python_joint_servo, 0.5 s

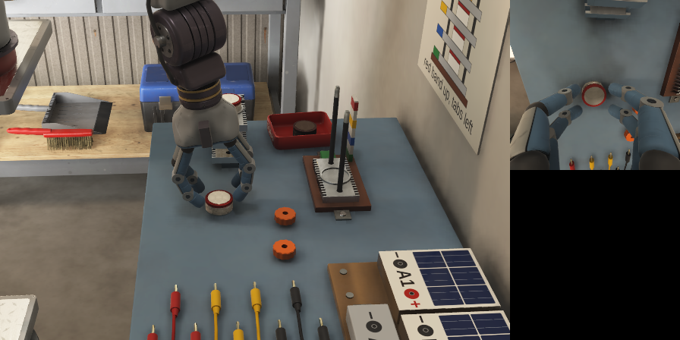R joints 32 40 124 25 10 -57, 642 -235 877, 14 0 -99, 99 1 14, 40, tips 18 -28 147, 18 28 147, -18 28 146, -18 -28 146. Torso joints 500. Camera 630 -1082 1455, 7 84 -54, 100 -7 1
arm.servo_j([0.558, 0.701, 2.172, 0.436, 0.166, -0.991])
arm.gripper.move(0.040)
arm.move_thumb(0.018, -0.028, 0.147)
arm.move_index(0.018, 0.028, 0.147)
arm.move_middle(-0.018, 0.028, 0.146)
arm.move_ring(-0.018, -0.028, 0.146)
torso.move(0.500)

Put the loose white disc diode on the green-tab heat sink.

arm.servo_j([0.558, 0.745, 2.166, 0.554, 0.132, -1.111])
arm.gripper.move(0.038)
arm.move_thumb(0.018, -0.026, 0.147)
arm.move_index(0.018, 0.026, 0.147)
arm.move_middle(-0.018, 0.027, 0.147)
arm.move_ring(-0.018, -0.027, 0.147)
